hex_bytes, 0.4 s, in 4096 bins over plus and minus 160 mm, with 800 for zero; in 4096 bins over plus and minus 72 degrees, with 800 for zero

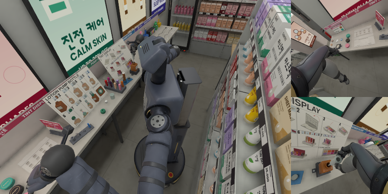R -140 692 1251, -8 100 1, -46 -5 89, 14, tips 15 31 124, 24 63 125, 6 57 123, -10 43 56, -22 42 51. L -333 547 133, 0 100 0, 100 0 7, 96, tips 15 12 123, 21 -106 124, 4 -106 125, -13 -107 122, -28 -104 102. Base. Camera 1731, -2 72 69, 100 3 0

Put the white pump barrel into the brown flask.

7D67E99FE7FC8047FCFED800800800800800800800800800800800800800800800800800800800800800000800800800800800800800800800800800800800800800800800800
